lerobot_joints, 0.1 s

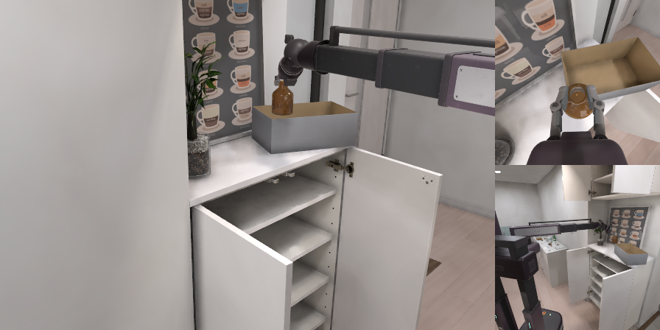R joints 55 138 178 -35 -41 43, 525 -818 234, 12 -83 -54, -99 -14 0, 27. Torso joints 966. Camera 634 598 483, 0 -94 -34, -100 0 1
{"j1.pos": 55.4, "j2.pos": 137.6, "j3.pos": 178.2, "j4.pos": -34.9, "j5.pos": -41.2, "j6.pos": 43.0, "grip.pos": 39, "t1.pos": 965.6}

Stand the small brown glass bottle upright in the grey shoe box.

{"j1.pos": 57.3, "j2.pos": 150.9, "j3.pos": 191.0, "j4.pos": -39.7, "j5.pos": -44.5, "j6.pos": 49.6, "grip.pos": 0, "t1.pos": 965.6}
